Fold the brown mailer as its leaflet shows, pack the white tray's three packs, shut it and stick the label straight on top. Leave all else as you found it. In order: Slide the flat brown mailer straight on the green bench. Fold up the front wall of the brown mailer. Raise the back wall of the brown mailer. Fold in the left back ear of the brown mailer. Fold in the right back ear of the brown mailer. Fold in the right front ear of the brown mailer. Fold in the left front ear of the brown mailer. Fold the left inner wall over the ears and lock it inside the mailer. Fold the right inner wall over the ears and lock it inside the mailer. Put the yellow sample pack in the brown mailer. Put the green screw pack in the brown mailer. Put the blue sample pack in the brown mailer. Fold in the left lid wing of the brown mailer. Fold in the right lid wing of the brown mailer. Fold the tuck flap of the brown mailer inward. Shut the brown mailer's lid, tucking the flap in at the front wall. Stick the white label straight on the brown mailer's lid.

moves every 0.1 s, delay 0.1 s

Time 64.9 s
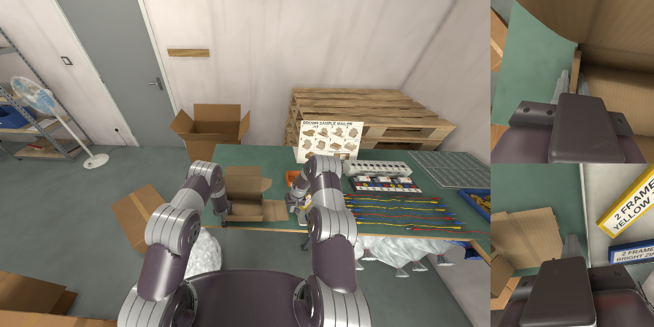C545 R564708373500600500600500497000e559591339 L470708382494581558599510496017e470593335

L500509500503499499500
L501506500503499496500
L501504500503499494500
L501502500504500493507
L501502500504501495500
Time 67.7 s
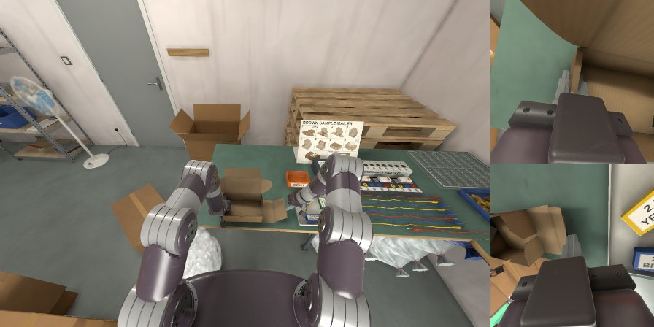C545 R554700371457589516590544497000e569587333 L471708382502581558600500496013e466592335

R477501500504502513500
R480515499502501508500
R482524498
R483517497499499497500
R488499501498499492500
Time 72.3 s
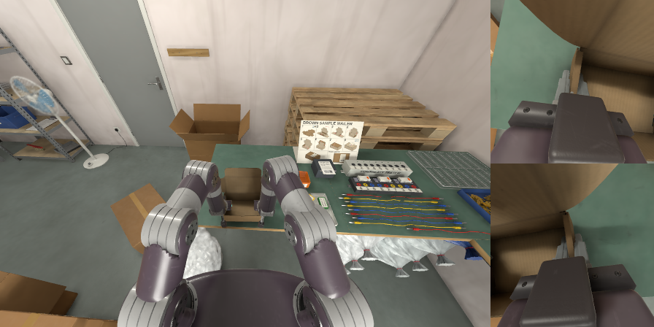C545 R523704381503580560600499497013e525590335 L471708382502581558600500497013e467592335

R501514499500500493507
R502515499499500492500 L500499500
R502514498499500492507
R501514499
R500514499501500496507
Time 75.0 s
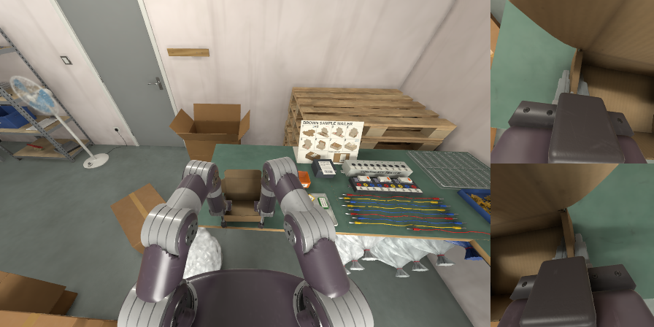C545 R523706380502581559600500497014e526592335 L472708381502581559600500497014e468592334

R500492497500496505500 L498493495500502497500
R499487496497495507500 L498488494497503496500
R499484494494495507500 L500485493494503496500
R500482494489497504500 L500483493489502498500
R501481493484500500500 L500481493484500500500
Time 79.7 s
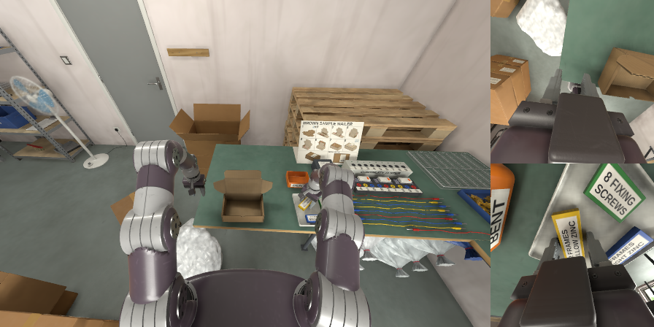C545 R589709383500600500566500425054e573603336 L441679378500600500600500497040e445570330

hold
hold
hold
R500499499500500500497
hold
R499499499500500500497
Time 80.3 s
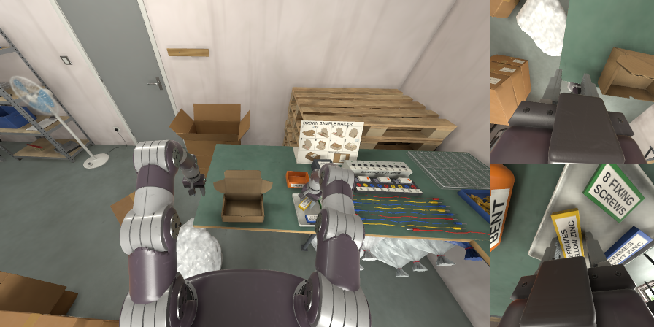C545 R589709383500600500566500425051e573603336 L441679378500600500600500497040e445570330

hold
R499499499500500500497
hold
R500498499500500500497
hold
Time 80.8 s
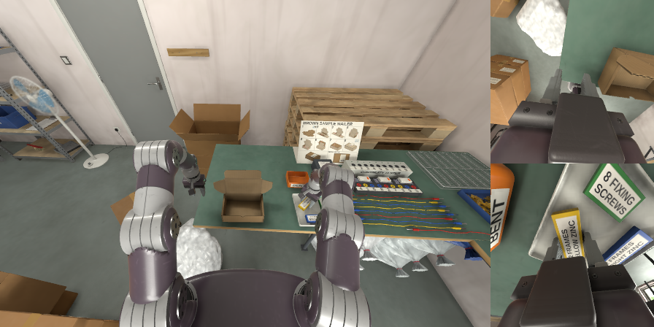C545 R589709383500600499566500425045e573603336 L441679378500600500600500497040e445570330

R500499499500500500497
hold
R500499499500500500497
hold
R500499499500500500497
hold
R499499498500500500497
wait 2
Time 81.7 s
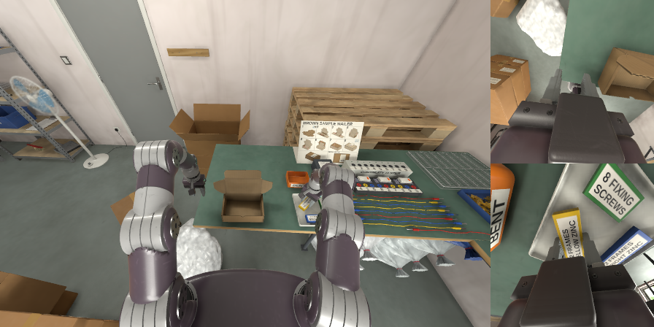C545 R589709383500600499566499425039e573603336 L441679378500600500600500497040e445570330

R499484499
R497468498
R485464493
R471469487
R460476483 L499499499
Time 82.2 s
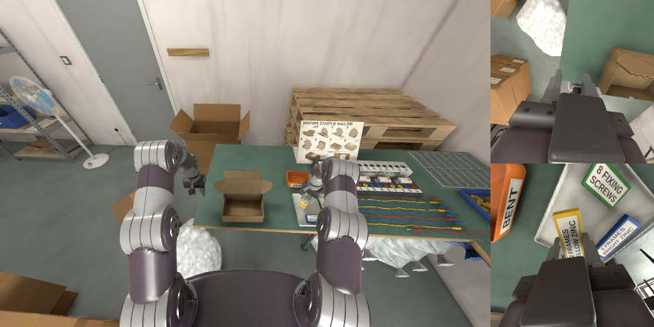C545 R585698381500600500566500425039e571593335 L441679378500600500600500497040e445570330

R453481480
R451484479
R451485478
R450486479500498500500
R449486481500497500500
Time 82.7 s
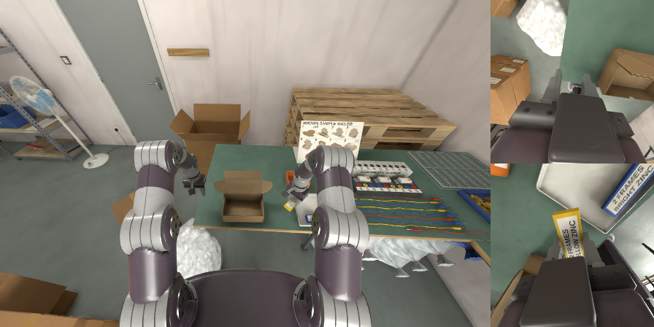C545 R561689371501600500566499425039e557577331 L441679378500600500600500497040e445571330

R448488484500493501500
R447491489499488501500
R446494493499483501500
R446496498499478501500
R445498502500474501500
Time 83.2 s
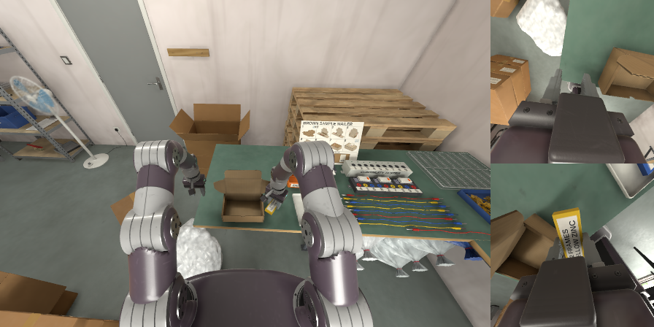C545 R533684366501600500580499441039e540570327 L441679378500600500600500497040e446571330

R445499504500472501500
R445500506500470501500
R447502506500471501500
R454511508500477501500
R464522509500484501500
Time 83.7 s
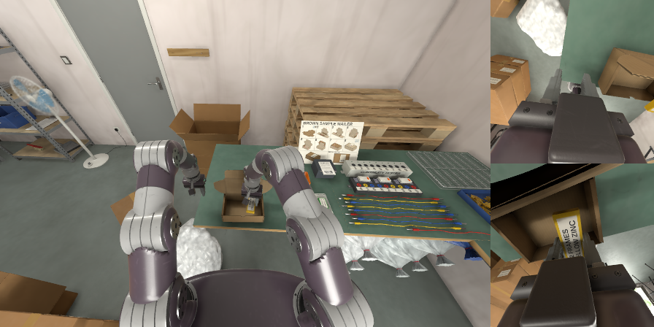C545 R505685369501600500599499487039e523575327 L441679378500600500600500497040e446571330

R479531508500491501500
R491536505
R498537502
R500535500
R500527500
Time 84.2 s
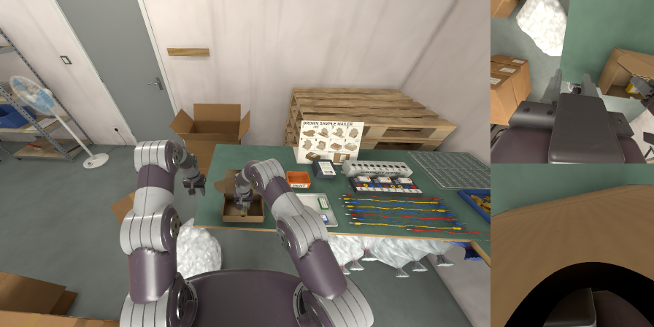C545 R497702372501600499600499498039e516591331 L441679378500600500600500497040e446571330

R500518499
R500508500
R501502499
R501500499
hold
R501500499500500500510
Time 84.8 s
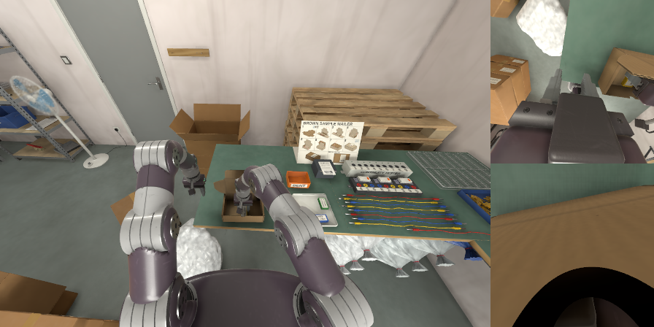C545 R497709373500600499600500498039e515598333 L441679378500600500600500497040e446571330

hold
hold
hold
R501496499
R501479499
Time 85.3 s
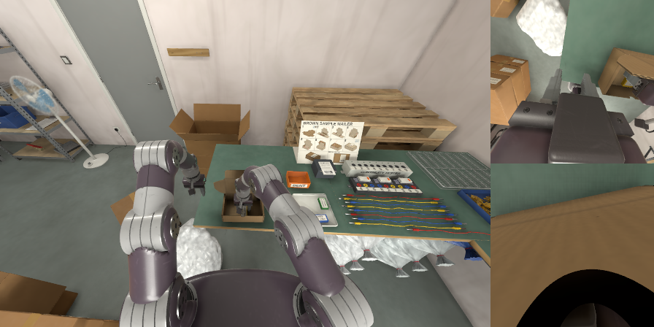C545 R497709373500600499600500498049e515598333 L441679378500600500600500497040e446571330

R502462499
R506453496
R514454492
R528463489
R542475488
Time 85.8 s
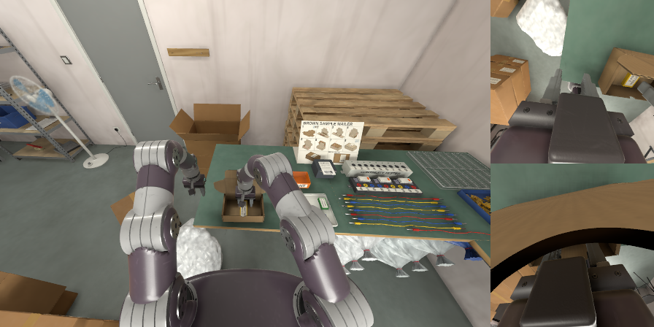C545 R501690371500600500600500498049e519583329 L441679378500600500600500497040e446571330

R551486490
R555494493
R556498493
R556498494
R555499496
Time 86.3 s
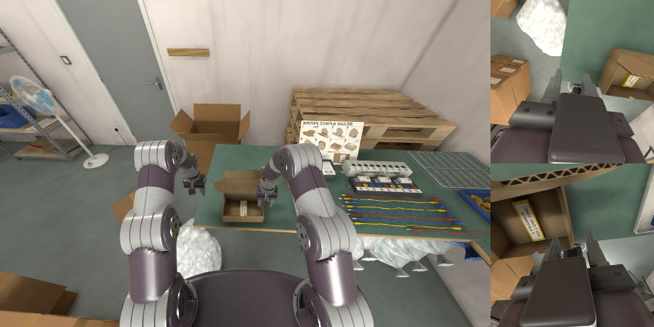C545 R528685367500600500600500498049e533572327 L441679378500600500600500497040e445571330

R555500499
R555502503500501500500
R555503507
R555504509
R555505511
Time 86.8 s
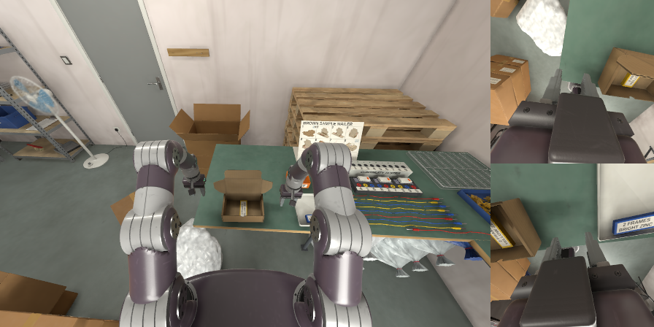C545 R556686368499600499600501497049e551572328 L441679378500600500600500497040e445571330

R554505512500501499500
R554504512
R554505511
R554505511501501499500
R554505512
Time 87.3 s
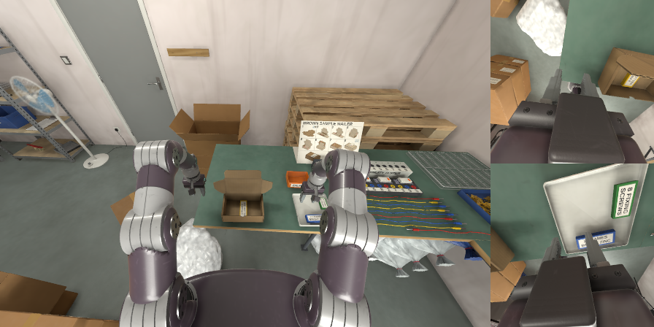C545 R581688374499600499600501496049e568580329 L441679378500600500600500497040e445571330

R554504513
R554505512500501499500
R550505511
R532503506
R512500501
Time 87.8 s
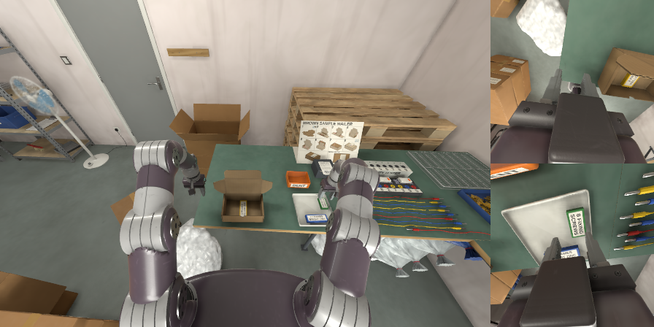C545 R610691381499600499600501495049e582595330 L441679378500600500600500497040e445570330

hold
R499498499
R500501500500500499503
R502513501500499500500
R503525501
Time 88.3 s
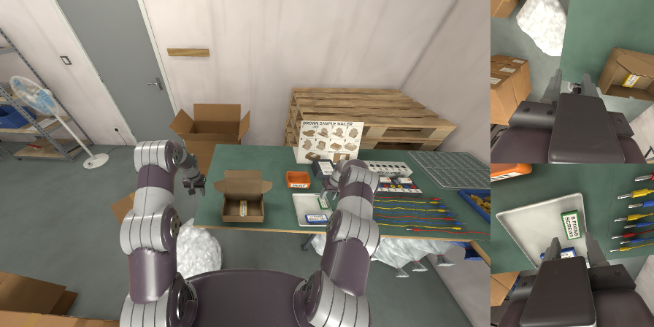C545 R612692381500600499600500495049e584597330 L441679378500600500600500497040e445571330

R503531500501499500500
R502529499501499499500
R500523499
R499516499
R499507499
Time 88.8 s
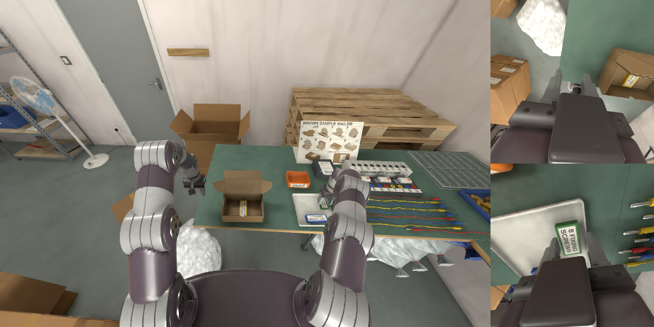C545 R613706382500600499600500497052e585610331 L441679378500600500600500497040e445570330

hold
hold
hold
R499501498
R498498498
R495498498
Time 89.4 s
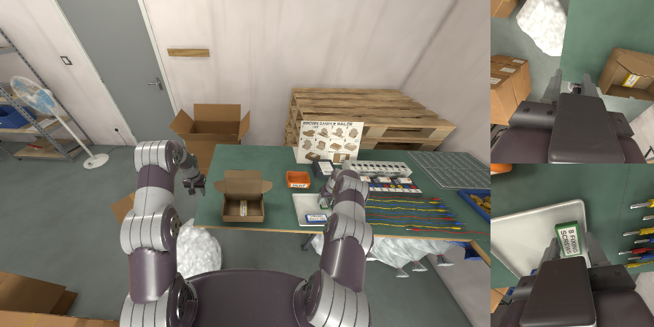C545 R614707382502600500600498497052e586611332 L441679379500600500600500497040e445571330

R491498498
R492501498
R495504498
hold
R498504498
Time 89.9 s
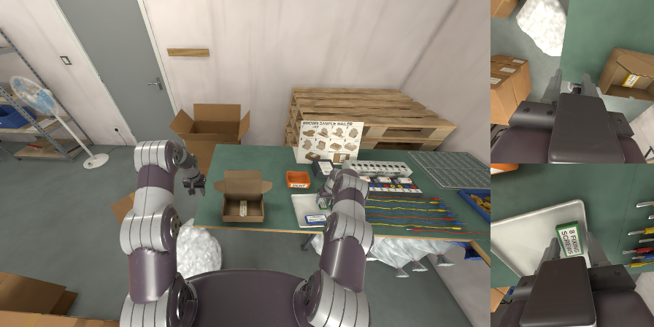C545 R612707382501600500600499496052e584609332 L441679379500600501600500497040e445571330

hold
hold
R498501498499500502497
R498498498
R499498498500500501497
R499498498500500501497
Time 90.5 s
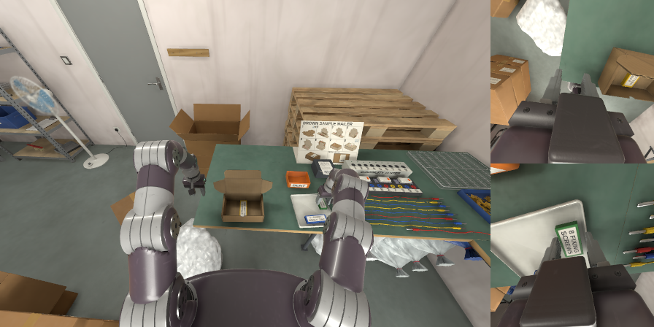C545 R611706382501600500600499496049e584609332 L441679379500600500600500497040e445571330

R499498498500500500497
R499498499500500500497
R499498499500500500497
R500499499500500500497
R500499499500500500497
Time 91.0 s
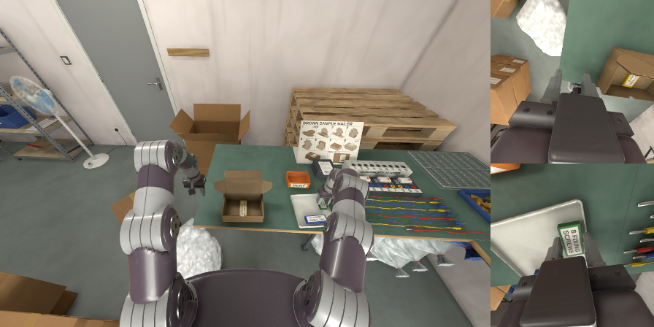C545 R611706382500600500600500496042e584609332 L441679378500600500600500497040e445570330

R499499499500500500497
hold
R499499499500499500497
hold
R499490499500500500497
R499476499
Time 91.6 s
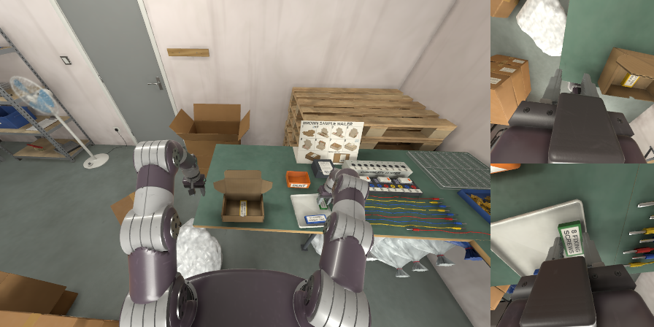C545 R611706382500600499600500497039e584609332 L441679378500600500600500497040e445570330

R491467496
R476469492500500500497
R462476489
R453484487
R449489486e474469501 Le500502500
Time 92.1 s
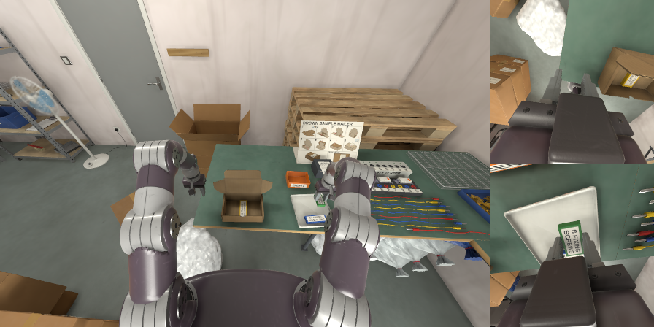C545 R600693379501600500600499497039e579592331 L441679378500600500600500497040e445570330

R447491485
R448491485 L500499499500500500500
R448492485
R448491485500500501500
R448491485
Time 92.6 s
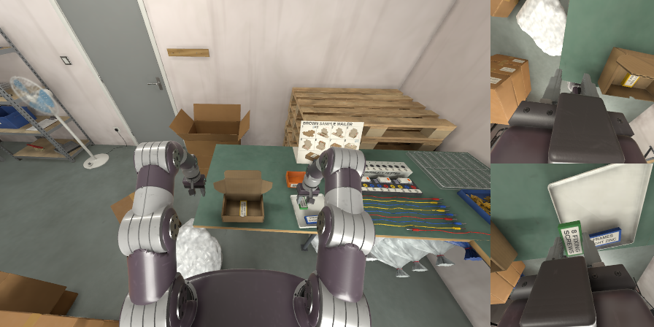C545 R573689372501600500600499497039e564578330 L441680378500600500600500497040e445571330

R447492485
R447493487
R447494489
R447494492
R446496495
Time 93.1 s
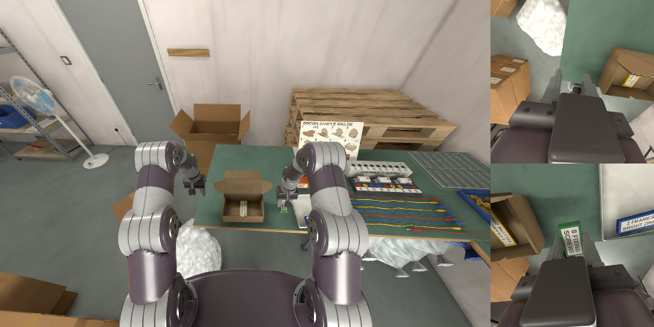C545 R546685366501600500600499497039e548571328 L441680378500600500600500497040e446571330

R446498498
R446499501
R446499504
R446500504 L500499499
R446501505
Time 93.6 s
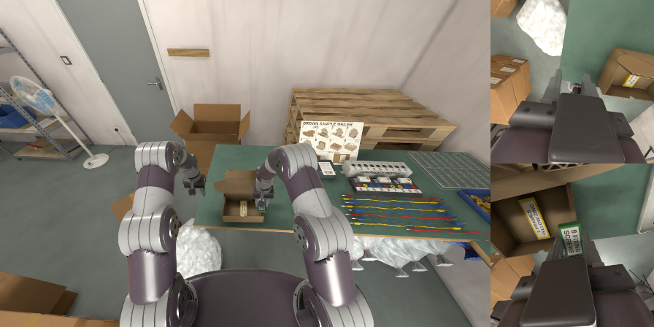C545 R520684366501600499600499497039e531572326 L441680378500600500600500497040e446571330

R446501504
R446501504
R449504505501499500500
R453510505
R463520502
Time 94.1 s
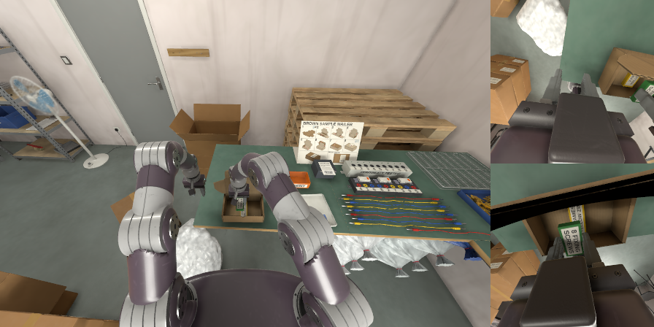C545 R490686370501600500600499498039e515579326 L441680378500600500600500497040e446571330

R478530499
R491536496
R498536493
R500530493
R500521495
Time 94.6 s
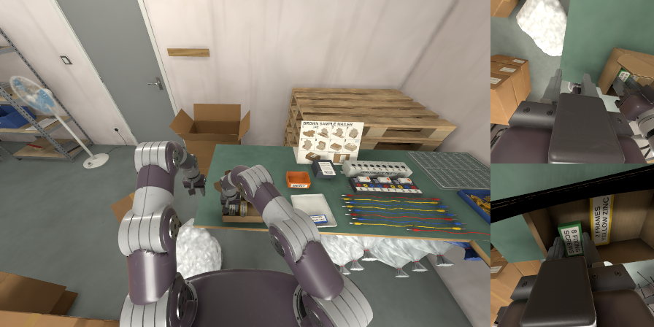C545 R482702369501600499600499498039e507594328 L441680378500600500600500497040e446571330

R500512496
R501505498500500501500
hold
hold
hold
